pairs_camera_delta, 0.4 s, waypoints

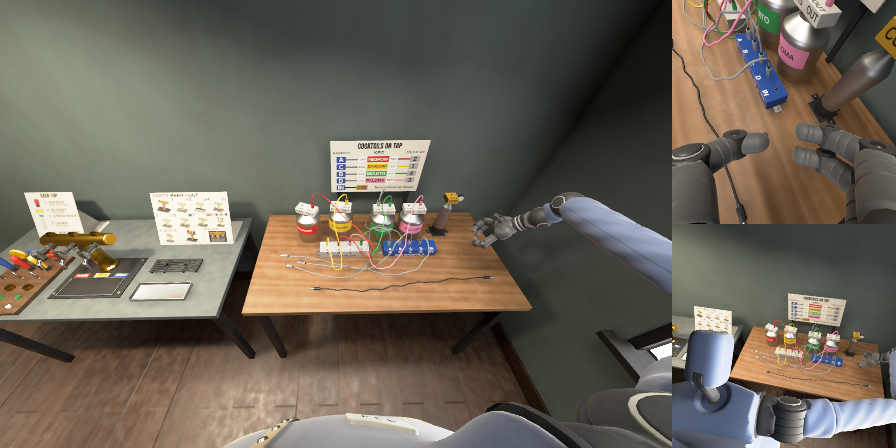R 651 57 1062, -47 31 83, 47 -70 53, 28, tips 0 -29 158, 15 22 159, -15 22 159. Base. Camera 971, -1 -72 -70

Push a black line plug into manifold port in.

position x=+57 y=+90 z=-14 rotation rx=-7.3 ry=+5.3 rz=-27.2 grip=-1 thumb thumb_x=+0 thumb_y=+3 thumb_z=+1 index index_x=+0 index_y=+3 index_z=+1 middle middle_x=+0 middle_y=+3 middle_z=+1 | base forward=+0 left=+0 turn_left=+0.0
